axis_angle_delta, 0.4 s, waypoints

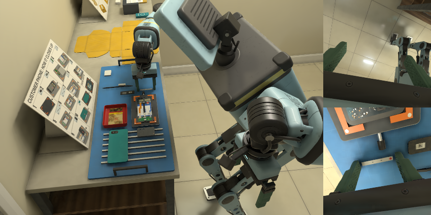R 385 -289 840, 0 0 -100, 98 -18 0, 66. L 279 425 1067, 0 0 -100, 0 -100 0, 110. Base. Camera 557 736 1662, -17 -72 -68, -96 27 -4

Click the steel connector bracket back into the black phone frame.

right position: 0.0 0.0 0.0; gripper: 4.5
left position: 0.0 0.0 0.0
base: 0.0 0.0 0.0
